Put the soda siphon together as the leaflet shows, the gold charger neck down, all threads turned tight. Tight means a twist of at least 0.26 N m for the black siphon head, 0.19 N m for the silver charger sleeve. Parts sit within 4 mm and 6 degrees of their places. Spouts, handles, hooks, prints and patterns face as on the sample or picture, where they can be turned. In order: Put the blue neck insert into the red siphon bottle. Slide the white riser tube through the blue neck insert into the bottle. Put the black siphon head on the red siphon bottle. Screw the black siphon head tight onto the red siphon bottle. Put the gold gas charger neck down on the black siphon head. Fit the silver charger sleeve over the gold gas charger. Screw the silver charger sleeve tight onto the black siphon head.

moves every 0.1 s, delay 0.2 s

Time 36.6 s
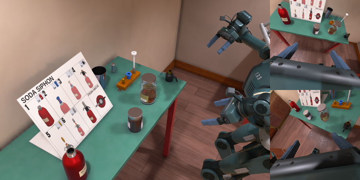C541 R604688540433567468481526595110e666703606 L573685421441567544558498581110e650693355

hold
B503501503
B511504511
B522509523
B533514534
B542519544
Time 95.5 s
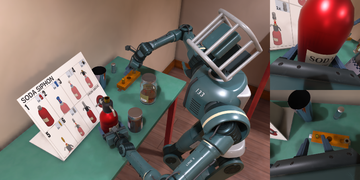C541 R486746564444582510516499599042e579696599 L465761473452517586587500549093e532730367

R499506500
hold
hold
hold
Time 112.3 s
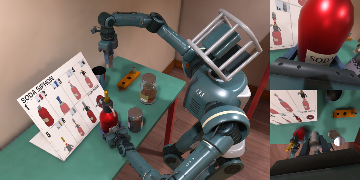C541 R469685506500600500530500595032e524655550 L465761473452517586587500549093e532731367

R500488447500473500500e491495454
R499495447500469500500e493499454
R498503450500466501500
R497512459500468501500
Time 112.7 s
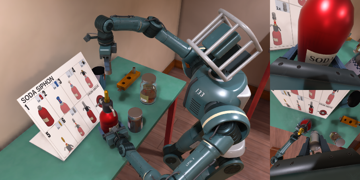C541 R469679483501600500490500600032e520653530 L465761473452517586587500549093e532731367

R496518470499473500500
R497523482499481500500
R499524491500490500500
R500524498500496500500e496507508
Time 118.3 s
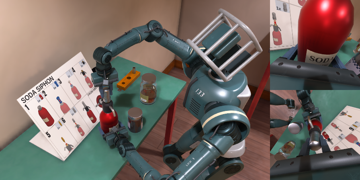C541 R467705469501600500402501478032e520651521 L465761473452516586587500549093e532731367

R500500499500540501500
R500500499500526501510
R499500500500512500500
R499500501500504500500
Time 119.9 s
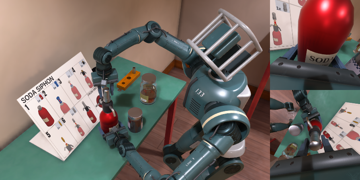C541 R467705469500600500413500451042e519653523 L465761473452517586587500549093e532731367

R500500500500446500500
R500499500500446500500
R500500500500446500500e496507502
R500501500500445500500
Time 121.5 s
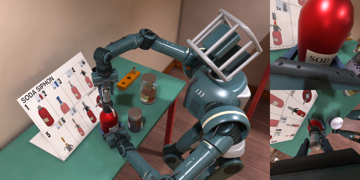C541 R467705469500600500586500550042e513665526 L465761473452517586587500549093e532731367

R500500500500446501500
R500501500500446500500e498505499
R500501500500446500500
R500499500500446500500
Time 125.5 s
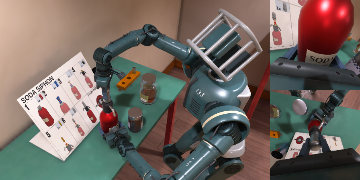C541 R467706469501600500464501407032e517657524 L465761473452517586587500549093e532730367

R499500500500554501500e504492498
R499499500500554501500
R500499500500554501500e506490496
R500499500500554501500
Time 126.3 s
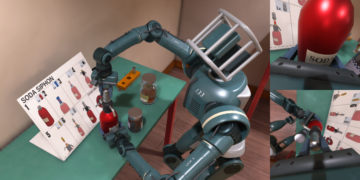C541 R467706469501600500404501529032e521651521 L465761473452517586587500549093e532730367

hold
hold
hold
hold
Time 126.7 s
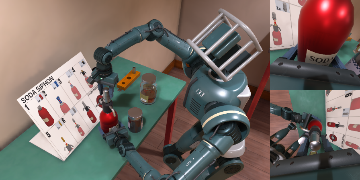C541 R467705469500600500408500540042e521650521 L465761473452517586587500549093e532731367

R500501500500488500500
R500501500500474500500
R500500501500461500500e496505503
R500500501501452500500
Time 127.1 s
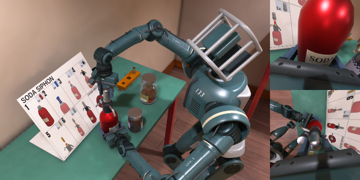C541 R467706469500600500403500523042e520651522 L465761473452517586587500549093e532731367

R500500500501447500500
R500500500500446500500e495507504
R500500500500445500500
R500500500500446500500
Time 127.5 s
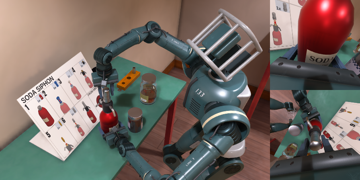C541 R467706469500600500413500452042e519654524 L465761473452517586587500549093e532731367

R500500500500446500500e495508503
R500500500500446500500
R500500500501446500500e497506501
R500501500501446500500
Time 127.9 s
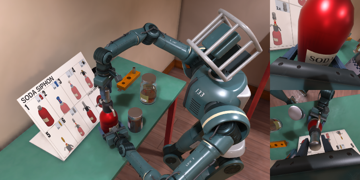C541 R467705469500600500473500404042e517657525 L465761473452517586587500549093e532731367

R500500500500446500500
R500500500500446500500e497506502
R500500500500446500500
R500500500500446500500
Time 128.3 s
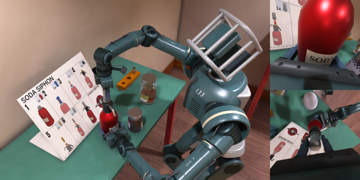C541 R467706469500600500550500413042e515660526 L465761473452517586587500549093e532731367

R500501500500445500500e498505501
R500500500501446500500
R500500500501446500500
R500500500500446500500e497506501
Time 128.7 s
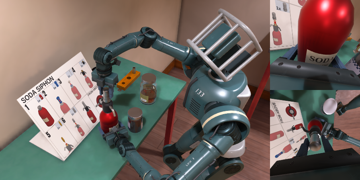C541 R467706469500600500597500474042e514663526 L465761473452517586587500549093e532731367

R500500500500446500500
R500500500500446500500
R500501500500446500500e498504501
R500500500500445500500
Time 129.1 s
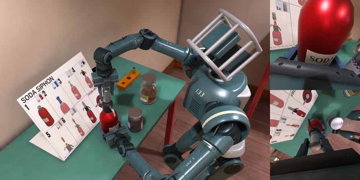C541 R467706469500600500587500550042e513666526 L465761473452517586587500549093e532731367

R500499500500445501500
R500500500500446500500e499504500
R500500500500447500500
R500500500500446500500
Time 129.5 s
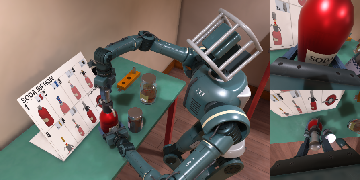C541 R467706469500600500534500594042e512667527 L465761473452517586587500549093e532730367

R500501500500446500500e499504501
R500501500500448500500
R500500500500459500500
R500500500500473500478
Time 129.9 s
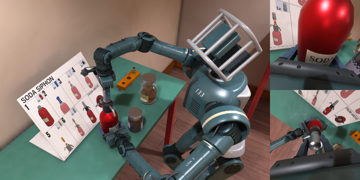C541 R467706469500600500450500587042e511669527 L465761473452517586587500549093e532731367

R500499500500487500500
R500500500500495500500
hold
hold
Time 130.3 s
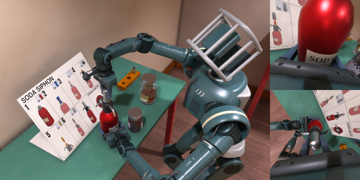C541 R467706469500600500430500571033e511670527 L465761473452517586587500549093e532731367

hold
hold
R500500500500513500500
R500500500500526500500e502495501
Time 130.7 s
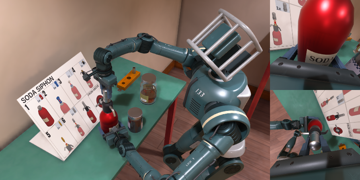C541 R467706469500600500430500571032e511670527 L465761473452517586587500549093e532731367

R500500500500539500500
R500500500500549500500
R499500500500553500500e502495500
R499500500500554500500
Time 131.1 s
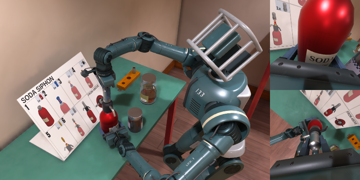C541 R467706469500600500475500597032e511669527 L465761473452517586587500549093e532731367

R500500500500554500500
R500500500500555500500e502495500
R500500500500555500500
R500500500500555500500
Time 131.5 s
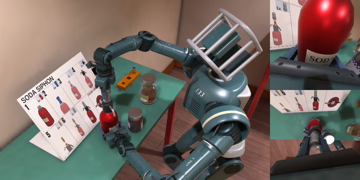C541 R467706469500600500551500586032e512667527 L465761473452517586587500549093e532730367

R500500500500554500500e503494500
R500500501500554500500
R500500501500554500500
R500500500500555500500e503493499
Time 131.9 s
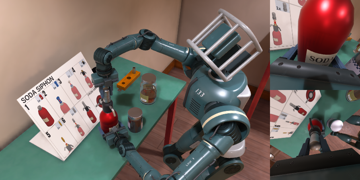C541 R467706469500600500597500524032e513664527 L465761473452517586587500549093e532731367

R500500500500554500500
R500500500500554500500
R500500501500555500500e503493499
R500500500500554500500
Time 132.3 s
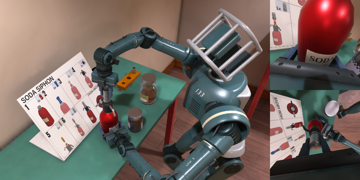C541 R467706469500600500585500448032e514662526 L465761473452517586587500549093e532731367

R500500500500554500500e504492498
R500500500500555500500
R500500500500554500500
R500500500500554500500e504493498
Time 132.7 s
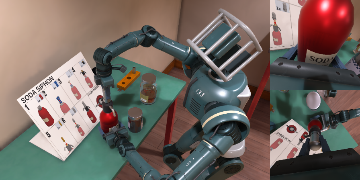C541 R467706469500600500523500403032e515659525 L465761473452517586587500549093e532731367

R500500500500555500500
R501500500500555500500e506490498
R500500500500554500500
R500500500500554500500
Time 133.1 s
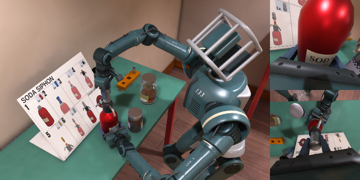C541 R467706469501600500447501415032e517656524 L465761473452517586587500549093e532731367

R500500500500555500500e505492497
R500500500500555500500
R500500500500554500500
R500500500500551500500e506492496
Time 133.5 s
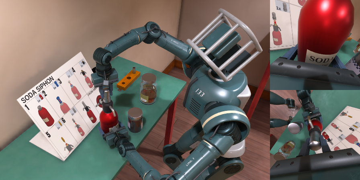C541 R467706469501600500402501479032e519653523 L465761473452517586587500549093e532730367

R500500500500540501500
R500500500500526501500
R499500500500513500500
hold
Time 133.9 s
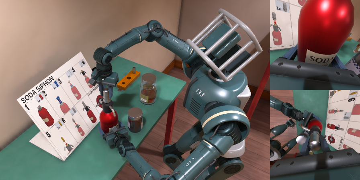C541 R467706469500600500407500536032e521650522 L465761473452517586587500549093e532731367

hold
R500500500
R500500500500500501510
hold
R500500500500500500500
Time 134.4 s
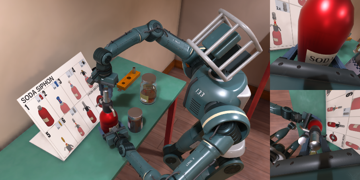C541 R467706469501600500408500540032e521650522 L465761473452517586587500549093e532731367

hold
R500500500500498500500
R500500500500488500500
R500500500500476500500e499502501
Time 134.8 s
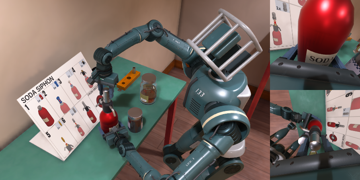C541 R467706469500600500408500539042e521650522 L465761473452517586587500549093e532731367

R499500501500463500500
R500500500500453500500
R500501500500448500500e494508504
R500500500500447500500
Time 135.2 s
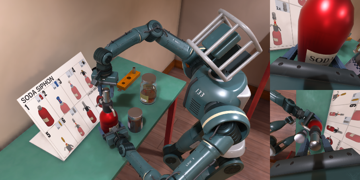C541 R467706469500600500400500500042e519653523 L465761473452517586587500549093e532731367

R500500500500447500500
R500500501500447500500e496507503
R500501501501446500500
R500500500501447500500
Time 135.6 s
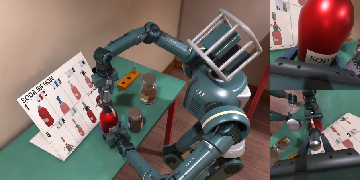C541 R467706469500600500429500430042e517656525 L465761473452517586587500549093e532731367

R500500499500447500500e496506502
R500500500500447500500
R500500500500448500500
R500501500500448500500e497506502
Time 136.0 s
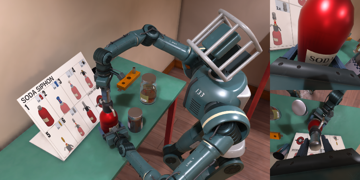C541 R467706469500600500498500400042e516659526 L465761473452517586587500549093e532730367

R500500500500447500500
R500500500500447500500
R500500500500447500500e498506501
R500500500500447500500
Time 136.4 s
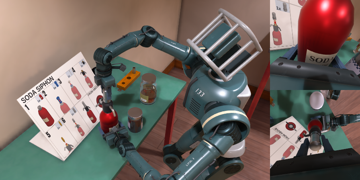C541 R467706469500600500568500427042e514662526 L465761473452517586587500549093e532731367

R500500500500446500500
R500500500500447500500e498504501
R500500500500447501500
R500500500500447501500
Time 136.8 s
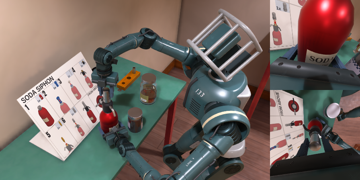C541 R467706469500600500600500495042e513664527 L465761473452517586587500549093e532731367

R500501500501447500500e498505499
R500500500501447500500
R500500500500447500500
R500500500500447500500e499504501
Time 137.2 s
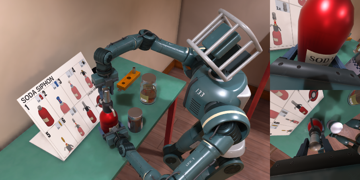C541 R467706469500600500581500558042e512666527 L465761473452517586587500549093e532731367

R500500500500447500500
R500499500500449500500
R500500500500461500500e499502500
R500501500500474500478
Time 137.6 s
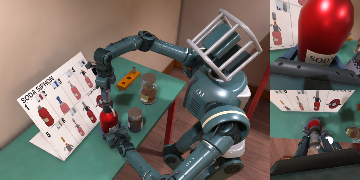C541 R467706469500600500508500600042e512669527 L465761473452517586587500549093e532731367

R500500500500487500500
R500500500500495500500
hold
hold
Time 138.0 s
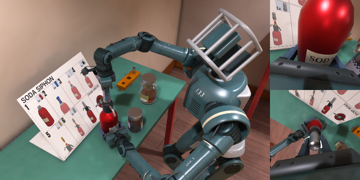C541 R467706469500600500475500597033e511669527 L465761473452517586587500549093e532730367

hold
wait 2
R500500500500512500500
R500500500500526500500
R500500500500539500500e502496500
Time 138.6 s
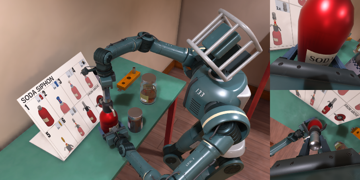C541 R467706469500600500480500598032e511669527 L465761473452517586587500549093e532731367

R500500500500548500500
R500500500500552500500
R499500500500553500500e503494501
R500500501500553500500
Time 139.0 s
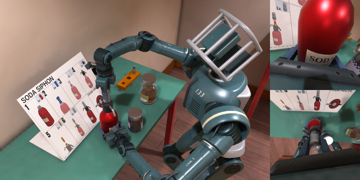C541 R467706469500600500544500590032e512668527 L465761473452517586587500549093e532731367

R500500501500553500500
R500500500500553500500e502494500
R499500500500553500500
R500500500500553500500
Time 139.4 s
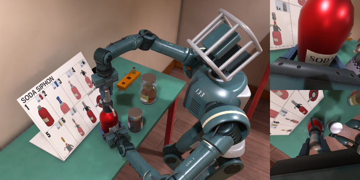C541 R467706469500600500594500534032e513665527 L465761473452517586587500549093e532730367

R500500501500553500500e503494499
R500500501500553500500
R500500500500551500500
R500500500501539500500e502494498
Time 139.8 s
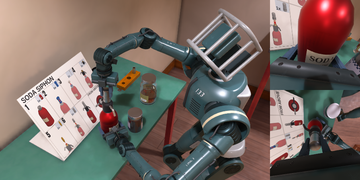C541 R467706469500600500591500459032e514663527 L465761473452517586587501549093e532731367

R500500500500525500500
R500500501500513500500
hold
hold
